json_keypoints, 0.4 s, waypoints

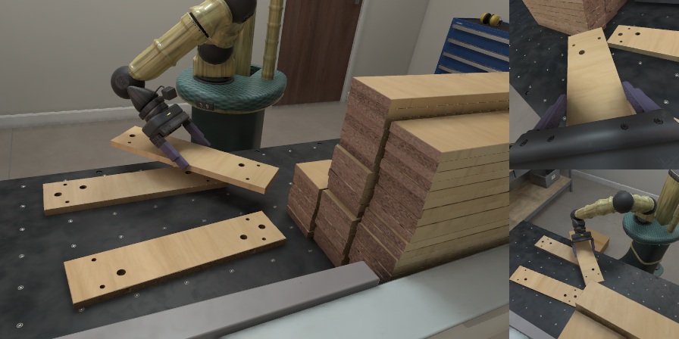R 516 164 932, 1 79 -61, 100 -2 -2, 99. Camera 1278 543 1402, -83 -24 -51, -34 93 10
{"arm": {"points": [515.3, 69.2, 1005.2, 457.0, 165.5, 932.7, 575.7, 162.7, 930.8]}}

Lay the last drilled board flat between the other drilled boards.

{"arm": {"points": [523.6, 61.9, 1006.5, 522.7, 171.0, 932.7, 617.0, 116.8, 931.6]}}
